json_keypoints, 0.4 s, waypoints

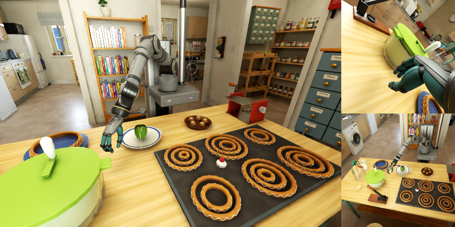R 524 -407 91, 5 -7 -100, 63 -77 8, 22, tips 13 22 104, 18 56 105, 3 57 105. Base. Camera 1024 -396 433, -84 36 -41, 39 92 -1
{"arm": {"points": [518.6, -399.2, 210.7, 511.2, -391.2, 89.4, 537.4, -423.4, 92.8], "thumb": [12.8, 22.2, 104.3], "index": [18.2, 56.0, 105.5], "middle": [3.0, 56.7, 104.8]}, "base": [0.0, 0.0, 0.000]}

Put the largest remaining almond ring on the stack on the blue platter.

{"arm": {"points": [569.7, -300.7, 212.6, 557.2, -294.7, 91.6, 595.3, -310.9, 94.0], "thumb": [12.8, 22.3, 104.3], "index": [18.1, 56.5, 104.7], "middle": [3.0, 57.0, 104.8]}}
